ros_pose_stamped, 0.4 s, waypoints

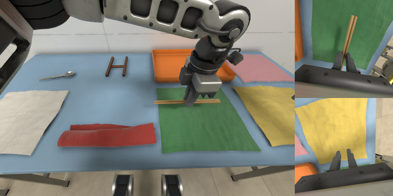R 331 -454 92, 0 0 -100, -100 -3 0, 20. L 348 -129 70, 0 0 -100, -100 -3 0, 14. Base. Head 0 49. Camera 118 0 343, 66 0 -75, 0 -100 0
right_pose: {position: {x: 0.3312, y: -0.4539, z: 0.0918}, orientation: {x: 0.717, y: -0.697, z: 0.001, w: 0.001}}
right_gripper: {position: 0.0200}
left_pose: {position: {x: 0.3482, y: -0.1290, z: 0.0702}, orientation: {x: -0.717, y: 0.697, z: 0.000, w: 0.003}}
left_gripper: {position: 0.0137}
base: {forward: 0.0000, left: 0.0000, turn_left: 0.000}
head: {pan: 0.000, tilt: 0.849}

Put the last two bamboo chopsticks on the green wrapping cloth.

right_pose: {position: {x: 0.3321, y: -0.4540, z: 0.0917}, orientation: {x: 0.717, y: -0.697, z: -0.003, w: 0.002}}
left_pose: {position: {x: 0.3075, y: -0.1694, z: 0.0559}, orientation: {x: -0.715, y: 0.699, z: 0.001, w: 0.000}}
left_gripper: {position: 0.0094}
base: {forward: -0.0004, left: 0.0000, turn_left: 0.000}
head: {pan: -0.001, tilt: 0.850}
